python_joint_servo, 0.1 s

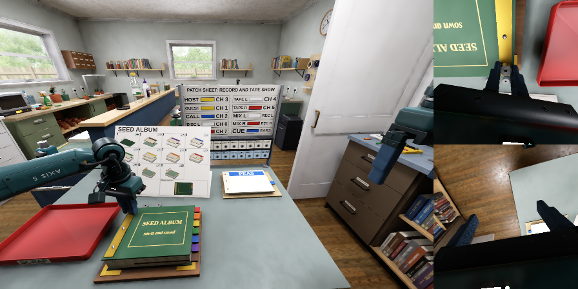R joints -1 118 26 110 -54 101 -150, 330 -366 304, 0 0 -100, 0 100 0, 110. L joints 90 53 -89 100 -90 90 33, 473 254 85, 1 -1 -100, 25 97 -1, 19. Torso joints 373. Base. Camera 121 -4 474, 90 -4 -43, -4 -100 0
right.servo_j([-0.009, 2.060, 0.455, 1.916, -0.950, 1.770, -2.613])
right.gripper.move(0.110)
left.servo_j([1.566, 0.919, -1.550, 1.747, -1.569, 1.573, 0.578])
left.gripper.move(0.019)
torso.move(0.373)
base.move(0.000, 0.000, 0.000)

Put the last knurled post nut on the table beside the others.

left.servo_j([1.555, 0.920, -1.534, 1.746, -1.571, 1.579, 1.117])
left.gripper.move(0.014)
